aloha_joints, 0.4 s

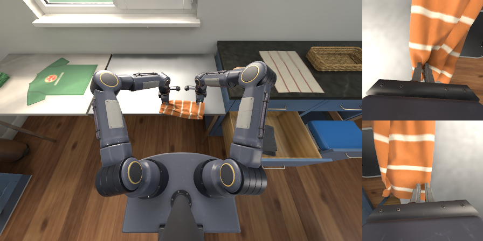R joints 3 64 15 76 -45 51 -54, 569 -122 380, 1 0 -100, 100 0 1, 10. L joints 9 70 30 73 -60 60 -47, 571 104 370, 0 0 -100, -100 0 0, 7. Torso joints 555. Base. Head 0 62. Camera 38 0 1103, 47 0 -88, 0 -100 0
[0.165, 1.218, 0.531, 1.276, -1.040, 1.045, -0.813, 0.07, 0.045, 1.109, 0.261, 1.330, -0.781, 0.896, -0.939, 0.10, 0.555, 0.000, 0.000, 0.000, -0.001, 1.083]

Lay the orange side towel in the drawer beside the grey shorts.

[0.166, 1.222, 0.528, 1.274, -1.042, 1.043, -0.814, 0.04, 0.036, 1.057, 0.237, 1.446, -0.811, 0.816, -0.877, 0.47, 0.555, 0.000, 0.000, 0.000, -0.002, 1.083]
